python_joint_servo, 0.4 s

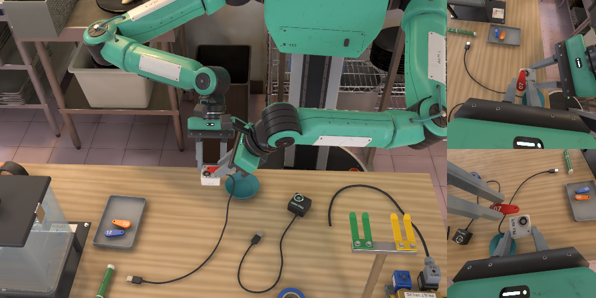R joints 64 58 -72 129 -137 76 63, 566 -234 109, 62 7 -78, 12 -99 0, 44. L joints 70 3 -64 77 -98 74 -26, 607 -196 159, -4 -62 -78, -100 5 2, 21. Torso joints 642. Camera 1328 -18 1005, -67 -16 -73, -19 98 -4
right.servo_j([1.113, 1.020, -1.254, 2.250, -2.400, 1.334, 1.106])
right.gripper.move(0.044)
left.servo_j([1.230, 0.050, -1.120, 1.352, -1.712, 1.284, -0.457])
left.gripper.move(0.021)
torso.move(0.642)

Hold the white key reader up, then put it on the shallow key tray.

right.servo_j([1.121, 1.049, -1.247, 2.250, -2.332, 1.249, 0.972])
right.gripper.move(0.034)
left.servo_j([1.221, 0.039, -1.133, 1.366, -1.754, 1.250, -0.390])
left.gripper.move(0.000)
